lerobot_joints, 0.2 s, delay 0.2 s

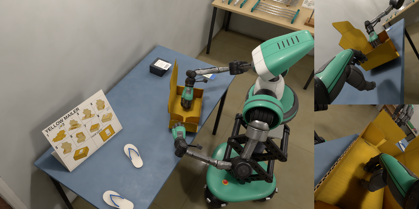R joints 49 27 -50 84 80 -78 -63, 476 -44 17, 0 0 -100, -17 99 0, 29, tips 15 25 124, 21 67 125, 4 71 125, -13 72 122, -27 74 109. L joints 5 36 17 100 100 -85 -69, 434 283 109, 18 -45 -87, -31 82 -49, 70, tips 15 -4 124, 21 -89 125, 4 -89 125, -13 -89 122, -28 -92 108. Torso joints 247. Base. Camera 207 1252 1462, 24 -62 -74, -93 -37 0
{"right_j1.pos": 49.0, "right_j2.pos": 27.1, "right_j3.pos": -49.7, "right_j4.pos": 83.7, "right_j5.pos": 79.8, "right_j6.pos": -77.7, "right_j7.pos": -62.9, "right_grip.pos": 30, "right_thumb_x.pos": 15.5, "right_thumb_y.pos": 25.2, "right_thumb_z.pos": 123.7, "right_index_x.pos": 21.0, "right_index_y.pos": 67.5, "right_index_z.pos": 124.8, "right_middle_x.pos": 4.1, "right_middle_y.pos": 71.4, "right_middle_z.pos": 124.8, "right_ring_x.pos": -12.8, "right_ring_y.pos": 72.5, "right_ring_z.pos": 121.8, "right_little_x.pos": -27.4, "right_little_y.pos": 74.4, "right_little_z.pos": 109.1, "left_j1.pos": 5.4, "left_j2.pos": 36.4, "left_j3.pos": 17.2, "left_j4.pos": 100.3, "left_j5.pos": 100.2, "left_j6.pos": -85.2, "left_j7.pos": -69.3, "left_grip.pos": 73, "left_thumb_x.pos": 14.7, "left_thumb_y.pos": -4.2, "left_thumb_z.pos": 124.0, "left_index_x.pos": 21.0, "left_index_y.pos": -89.3, "left_index_z.pos": 125.0, "left_middle_x.pos": 4.4, "left_middle_y.pos": -89.4, "left_middle_z.pos": 124.8, "left_ring_x.pos": -12.6, "left_ring_y.pos": -89.5, "left_ring_z.pos": 121.8, "left_little_x.pos": -27.6, "left_little_y.pos": -91.5, "left_little_z.pos": 108.3, "t1.pos": 246.9, "forward.pos": 0.0, "left.pos": 0.0, "turn_left.pos": 0.0}

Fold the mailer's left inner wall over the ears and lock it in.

{"right_j1.pos": 48.4, "right_j2.pos": 26.8, "right_j3.pos": -50.0, "right_j4.pos": 82.5, "right_j5.pos": 79.6, "right_j6.pos": -77.1, "right_j7.pos": -64.1, "right_grip.pos": 35, "right_thumb_x.pos": 14.7, "right_thumb_y.pos": 22.7, "right_thumb_z.pos": 124.4, "right_index_x.pos": 21.1, "right_index_y.pos": 70.3, "right_index_z.pos": 125.3, "right_middle_x.pos": 4.1, "right_middle_y.pos": 71.5, "right_middle_z.pos": 124.9, "right_ring_x.pos": -12.7, "right_ring_y.pos": 72.7, "right_ring_z.pos": 121.7, "right_little_x.pos": -27.4, "right_little_y.pos": 74.0, "right_little_z.pos": 109.1, "left_j1.pos": 5.1, "left_j2.pos": 26.4, "left_j3.pos": 13.9, "left_j4.pos": 92.9, "left_j5.pos": 102.5, "left_j6.pos": -82.0, "left_j7.pos": -81.0, "left_grip.pos": 73, "left_thumb_x.pos": 14.8, "left_thumb_y.pos": -4.0, "left_thumb_z.pos": 124.0, "left_index_x.pos": 21.0, "left_index_y.pos": -89.5, "left_index_z.pos": 125.0, "left_middle_x.pos": 4.5, "left_middle_y.pos": -89.5, "left_middle_z.pos": 124.8, "left_ring_x.pos": -12.4, "left_ring_y.pos": -89.3, "left_ring_z.pos": 121.7, "left_little_x.pos": -27.7, "left_little_y.pos": -91.9, "left_little_z.pos": 108.3, "t1.pos": 246.3, "forward.pos": 0.0, "left.pos": 0.1, "turn_left.pos": 0.0}
